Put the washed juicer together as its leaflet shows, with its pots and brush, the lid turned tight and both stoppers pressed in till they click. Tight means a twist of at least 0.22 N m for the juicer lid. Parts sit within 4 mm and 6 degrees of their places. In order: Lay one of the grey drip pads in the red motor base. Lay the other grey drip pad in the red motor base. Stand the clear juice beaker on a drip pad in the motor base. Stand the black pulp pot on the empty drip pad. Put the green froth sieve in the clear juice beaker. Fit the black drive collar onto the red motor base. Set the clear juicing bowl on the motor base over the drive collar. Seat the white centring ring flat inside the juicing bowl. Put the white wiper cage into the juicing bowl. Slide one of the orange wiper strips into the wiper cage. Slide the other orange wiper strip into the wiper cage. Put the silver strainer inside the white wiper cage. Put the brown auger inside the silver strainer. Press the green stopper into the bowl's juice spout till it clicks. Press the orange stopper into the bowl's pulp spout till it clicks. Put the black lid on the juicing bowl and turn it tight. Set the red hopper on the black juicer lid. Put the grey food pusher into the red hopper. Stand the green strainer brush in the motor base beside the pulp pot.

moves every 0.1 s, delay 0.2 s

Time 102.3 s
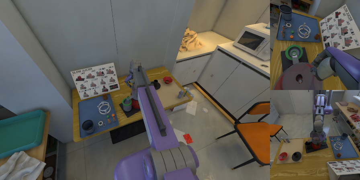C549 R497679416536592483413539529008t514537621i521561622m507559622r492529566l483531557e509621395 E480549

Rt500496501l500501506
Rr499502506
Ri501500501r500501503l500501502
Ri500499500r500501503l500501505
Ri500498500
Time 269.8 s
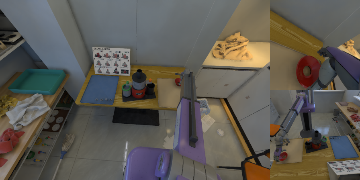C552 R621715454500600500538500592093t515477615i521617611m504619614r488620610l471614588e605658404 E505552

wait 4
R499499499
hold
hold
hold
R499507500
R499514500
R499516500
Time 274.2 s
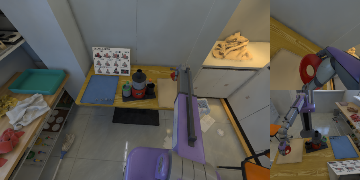C552 R597689448499600500527500596093t516488622i522605618m504606623r487602619l472598600e586635395 E505552

R461453489500495501500
R460454488500494501500
R459456488500494501500
R457457487500494501500
R456459487500494501500t496523501m502486502r501492502
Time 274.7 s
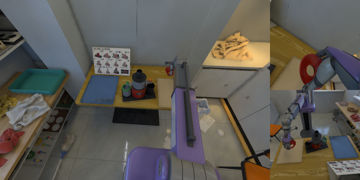C552 R578667442498600501519500598093t515488621i522605618m504606622r487602619l472598600e572617389 E505552

R454461487500494501500
R453464486499493501500
R451466486499493502500
R449470485500493502500
R448473485500493502500t496522501i498481504r501491502
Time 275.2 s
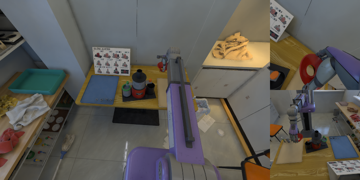C552 R555649436497600500508500600093t515488621i522605619m505606622r488603619l472598600e556602383 E505552

R446478484500493501500
R445480484500492501500
R444483484500492501500
R445484484500492502500
R446487484499493502500
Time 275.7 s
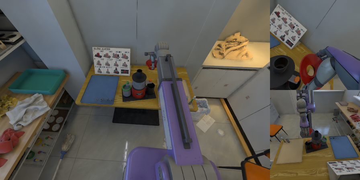C552 R529638428496600500496500600093t515488621i521605619m505606623r488603619l472598600e537593376 E505552

R451491485499493502500t496521501m501485502
R466501490500495501500
R484512495
R497514498
R501510499
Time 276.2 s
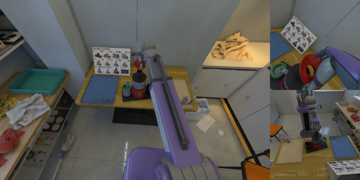C552 R509637423495600499487500599093t515488621i521604619m505606623r488602619l472598600e524592372 E505552

hold
hold
hold
Rt497521501r501491502
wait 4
R502499499
hold
R502499499
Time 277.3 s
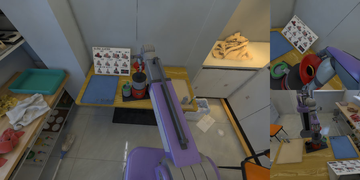C552 R509640423495600499487500599093t515488621i521604619m505605623r488602619l472598600e524595372 E505552

Rt498521501i498481504r501490502
hold
hold
R500502499499500499500
R499505499498500498500
R499508499
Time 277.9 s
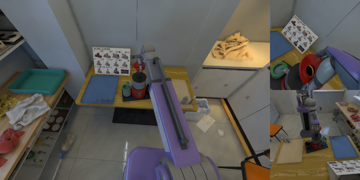C552 R509640423495600499487500599093t516488621i521604619m505605623r488602619l472598600e524595372 E505552

R500510499
R500510499
R501509499
R501505498
hold
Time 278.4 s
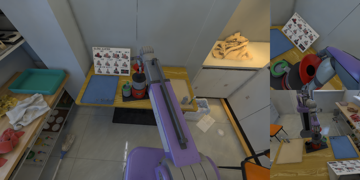C552 R508645423497600497487502599093t516488621i521604619m505605623r488602619l472598600e523598373 E505552

hold
R501499499
hold
Rt498511501i499491502m501493501r500495501
Rt500501500i500501500m500501500r500501500
Rt500499500l500501500
Rl500501499
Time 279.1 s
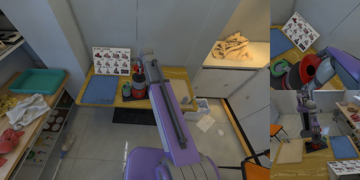C552 R508646423497600497487502599093t517487621i521606618m505606623r487603619l472598600e523599373 E505552

Rt499499499i500500499m500500499r500500501l500502499
Rt499499499i500502499l500502498
Rt499496496i500505496m500505496r500505499l500504498
Rt499493494i500508494m500510493r500511494l500509494
Rt499494495i500506495m500508495r500509495
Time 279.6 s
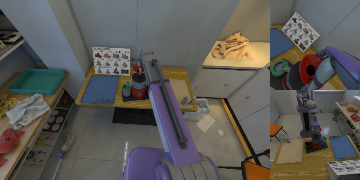C552 R508646423496600497487502599093t516484620i521609617m504609621r487605620l472601599e523599373 E505552

Rt500497499i500503498r500507496
Rt501499500r500504497l499504497
hold
Rr500501499
Rl500501499
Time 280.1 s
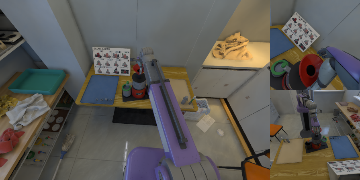C552 R508646423496600497487502599093t515479616i521614613m504616616r487616613l471610592e523599373 E505552

hold
hold
R501488499
R501479499
R501480499
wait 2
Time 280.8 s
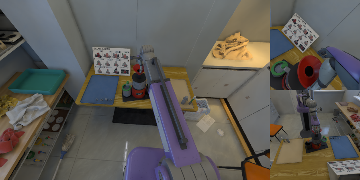C552 R508641423496600497487502599093t515479616i521614613m504616616r487617613l471611591e523594373 E505552

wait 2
Rt500501501i500499501m500499501r500499500
Rt503504503i501495504m500496503r500482505l500496503
Rt502508505i502491506m501493505r500448502l502469513
Rt499510505i502491505m502491505r502427480l506438503
Rt499508503m502492504r504437462l509432481
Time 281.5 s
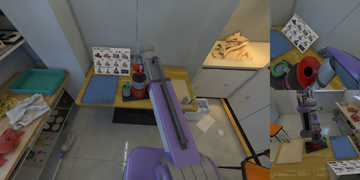C552 R508640423496600497487502599093t517482619i522610616m505613619r487595619l472603597e523594373 E505552

Rr503467469l508453468
Rl505482478
Rt499500500
R502497498t499503500i500498501m500498500r501498493l502499495
R510490496500501499500t499507500i500495501m500494500
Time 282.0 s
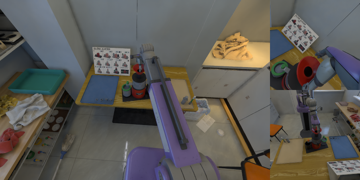C552 R508640423496600497487502599093t516490622i524604619m506605623r491533584l481534575e523594373 E505552

R521482493500503499500t500510500i500492502m500491500
R537485489501507498500t500511500i500491502m500489500
R550493485501509497500t500511500i500493502m500489500r500500499
R557500483500510497500t500511500i500492502m500489500
R559502483500511497500t500510500i500491501m500489500
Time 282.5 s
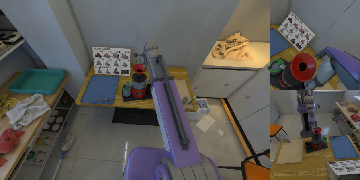C552 R521636419499600498494502600074t515504622i523594622m506592623r492532578l482533571e530591368 E505552

R558504483500511496500t500508500i500490501m500489500
R558506483500511496500t500506500i500489500m500495500
R557511483500510496500t500504500i500494500m500495500
R557516484500510496500t500505500i500496500m500496500
R554521485500510496500t500498500i500499500m500499500
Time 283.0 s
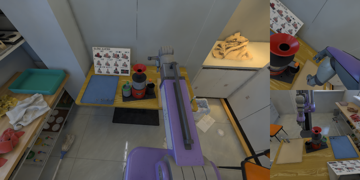C552 R548638412503600498512501599049t515516622i523579623m506580623r492532579l482533571e547593360 E505552

R553524485499510496500t500503499i500494500m500495499r500499498l500499499
R550528485499510497500t500497500i500499500m500499500r500500499l500499500
R548531486499509497500t500501500i500499500
R547535486500509497500t500504500i500497500m500498500
R545537487500508497500t501516497i499491499m500492498r500499496l501500497
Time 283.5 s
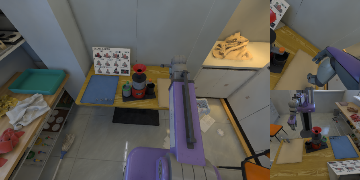C552 R573651405508600496528501596044t515516622i523576623m506575623r492531578l482532570e562603354 E505552

R543539487499508497500t500501500i500501500m500501500r499500500l500501501
R542540488499508497500r500500501l500501501
R541541488499508497500i501505500
R541541488499507497500
R540542488499507497500
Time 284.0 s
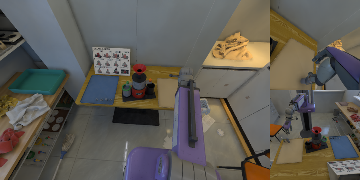C552 R594670399511599494540501591041t515520622i524576623m506576623r492531578l481532570e574619351 E505552

R540541489499508497500
R539540489500508497500
R536537490500507497500
R526530493500504498500
R516523496500503499500
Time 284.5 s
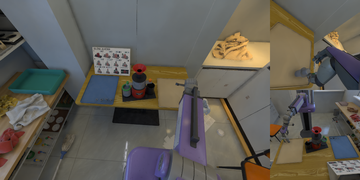C552 R613690394514599491551500586042t515519622i524576623m506576623r492531578l482533570e586635350 E505552

R506514498
R502509498
hold
hold
R500499500
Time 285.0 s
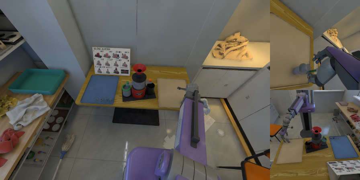C552 R617697393514599491554500584042t515519622i524576623m506576623r492531578l482533570e588641349 E505552

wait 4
R500500500
hold
hold
hold
R499507501
R498515502499500500500
R498519502
R499517500
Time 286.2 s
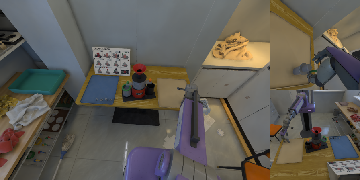C552 R617700394514599491554500584042t515519622i524576623m506576623r492531578l482533570e588644350 E505552

R500513499
R500509499
hold
hold
hold
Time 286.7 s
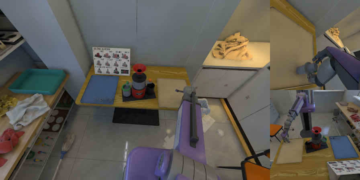C552 R617706394514598490554501584042t515519622i524576623m506576623r492531578l482533570e588649351 E505552

Rt500502500m500499500
Rt500506500i500496500m500495500
Rt500509500i500492500m500492500
Rt500511500i500490500m500490500
Rt500509500i500490500m500495500
Rt500503500i500497500m500495500
Rt500499500m500499500
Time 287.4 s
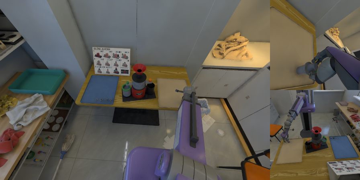C552 R617706394514598490554501584022t515530622i524566623m506567623r492531578l482533570e588649351 E505552

Rt500507497i499498499m500496498r500499498l501500499
Rt501515494i499494498m500493497r500499496l501499496
Rt501515495i499494499l502499496
Rt501512496i499494499r500499496l502499496
Rr500499496l502500496
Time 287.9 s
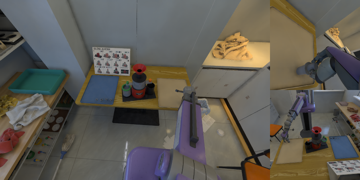C552 R617706394514598490554501584019t516531621i524565622m507566622r492531575l482532567e588649351 E505552

Rr500499496l501499496
Rt501512496r500499496l501499496
Rt501513496i499493499m499492498r500499496l500499496
Rr500499496
R496491501500499500500t501514495i499493498m499492497r500499496l500500498
R489476503500497500500r500499496l500501498
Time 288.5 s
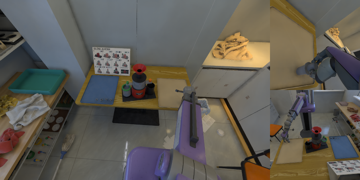C552 R617706394514598490554501584019t516531621i524565623m506566623r492529570l484530560e588649351 E505552

R479461505500496500500t501516495i499491498m500490497r500500496
R471453507500495500500t501517494
R466449509500494500500t501519493i499490498m500489496
R464449509500493500500t501520493r500501497l501500500
R464449509500493500500
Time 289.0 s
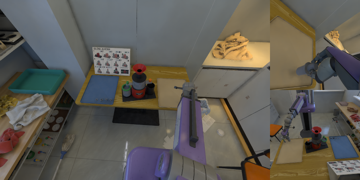C552 R608691396515598491549500587018t516531621i524564623m506565623r492528565l483531557e580634351 E505552

R464449509500493500500
R464448510500493501500
R464449510500493501500
R464450510500493501500
R463451510500493500500
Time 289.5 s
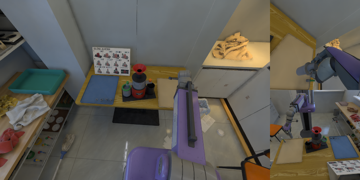C552 R590667401516598493538500592018t515531622i524564623m506565623r492529564l483531556e568614353 E505552

R461451511500493500500
R460453511500492501500
R459454511500492501500
R457456512500491501500
R455458512500491500500
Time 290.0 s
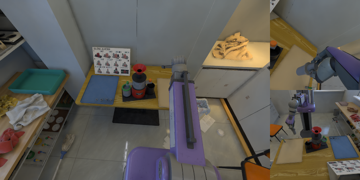C552 R572643406517598495527500596018t515531622i524564623m506565623r492529564l483531556e555596356 E505552

R453460513500491501500
R451463513500491501500
R450467514500490501500
R448470515500490501500
R446473515500490501500t501518493
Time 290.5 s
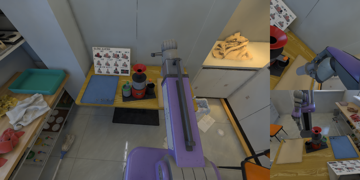C552 R549624412518598497512500599018t515531622i524564623m506565623r492529564l483531556e540580362 E505552

R445476515500490501500
R445478514500489500500
R448484514500490500500
R453495512501491501500
R466511509500493501500
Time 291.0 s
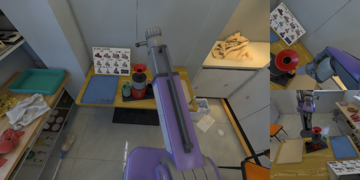C552 R522612419518598500495501600018t515531622i524564623m506565623r492529564l483531556e521570370 E505552

R481523504
R494528501500498501500
R500527499
R501521499
R501514499
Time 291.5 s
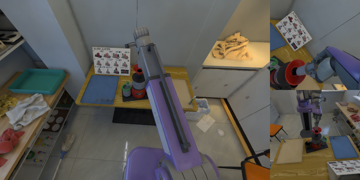C552 R510620423517598501487501599018t515531622i524564623m506565623r492529564l483531556e515578372 E505552

R501507499
hold
hold
Rt502519493i498490497m500488495
hold
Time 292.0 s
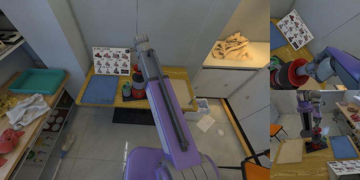C552 R510626423517599501486501599018t515531622i524564623m506565623r492529564l483531556e515582372 E505552

hold
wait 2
R502498498
hold
hold
R502499499
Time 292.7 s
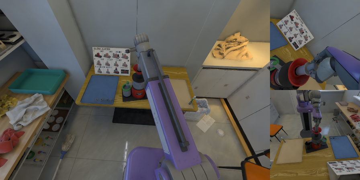C552 R510625423517599501486501599018t516531622i524564622m507565623r492529564l483531556e515582371 E505552

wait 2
R500502499501500500500
R500507499
R500513499501500500500
R501517499
R501523498
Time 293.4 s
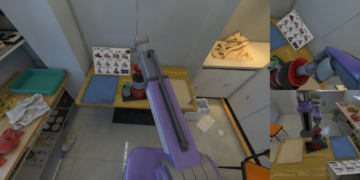C552 R510627423517598502486500599018t516531622i524564622m507565623r492529564l483531556e515584371 E505552

R501527498
R501528499
R501526499
R502520499
R502514499
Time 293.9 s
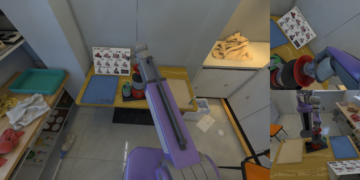C552 R510640423517598502487500599018t516531622i524564622m507565623r492529564l483531556e515595370 E505552

R501507499
R501502499
hold
hold
Rt500510497i499495499m500494498r500500499
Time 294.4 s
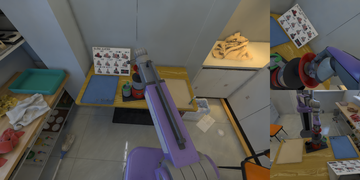C552 R510645423517598503486500599018t516531622i524564623m507565623r493529564l483531556e515598370 E505552

Rt499500500i500499500m500501500r500500499
Rt500499500i500501500r499500500
Rr499500500
Rt500499500i500501500m500501500r500500499
Ri500501500r500500499
Rt500495500i500505500m500505500r500500501l500500501
Rt500493500i500508500m500506500r500500503l500500502
Ri499507500r499501509l499500508
Rt500497500i499503500l500499508
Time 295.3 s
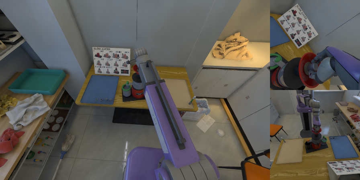C552 R510645423517598502486500599027t515526622i525568623m507569623r492529565l483531557e515599370 E505552

Rr499501506l499501509
Rr500501503l500501505
Rr500501503l500502505
Rr500501503l500501502
Rl500501502
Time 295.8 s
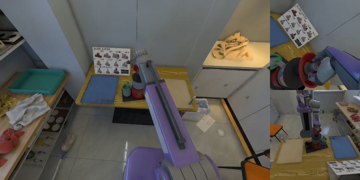C552 R510645423517598502486500599036t515522622i524573623m507573623r492531576l482532568e515599370 E505552

Rl500501502
hold
R501498499
R501490499l500500501
R501482499
R501477499
R501479499
R501486499
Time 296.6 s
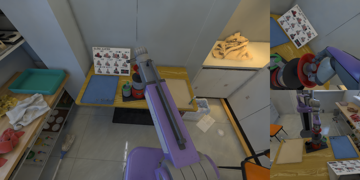C552 R510641423517598503486500599036t515522622i524573623m507573623r492531578l482532570e515594370 E505552

hold
hold
hold
R512492497501502501500t500502500i500498500m500498500
R525488493501505502500t500506499i500499500m500496499r500500499l501500500
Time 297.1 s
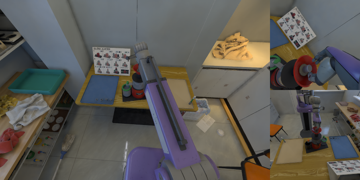C552 R510637423517598502486500599036t515522622i524573623m507573623r492531578l482532570e515591370 E505552

R542494489501508504500t500501500i500501500m500498500
R552506486500510504500t500502499i500501500m500499499
R558513484500512505500t500499500i500499500m500501500
R560515483501512504500l500500501
R561515483501512504500
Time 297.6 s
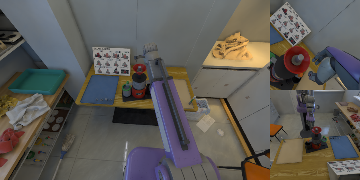C552 R528637418512599502499498600031t515525621i524572623m507570623r492531578l482532570e530592365 E505552

R560516484501512504500
R559517484501512504500
R558519484501512504500
R558521484501512504500
R557523485501512504500
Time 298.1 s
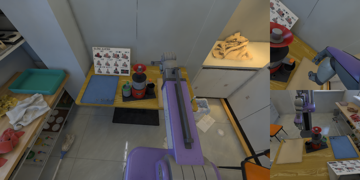C552 R556645410504600502519497598031t515525622i524571623m507571623r492531578l482532570e552600357 E505552

R556525485501511504500
R556526485501511503500
R555527485501511503500
R554529485501511503500
R553530485502511504500
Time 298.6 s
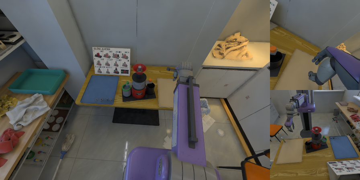C552 R583658404497600503538498593031t515525622i524571623m507571623r492531578l482532570e571610351 E505552

R552531485502510503500
R552533485502510503500
R551533486501510503500
R551534486501511503500
R551533486501511503500
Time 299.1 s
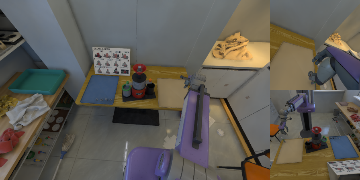C552 R608673397491599507553499585031t515525622i524571623m507571623r492531578l482532570e590623345 E505552

R550532486502510503500
R546530487502509502500
R534526490501507501500
R521520494500505501500
R510513497
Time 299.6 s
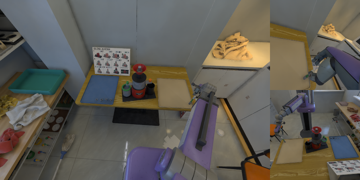C552 R630689391487598512566500576031t515525622i524571623m507571623r492531578l482532570e607635342 E505552

R503509499
hold
hold
R500499500
hold
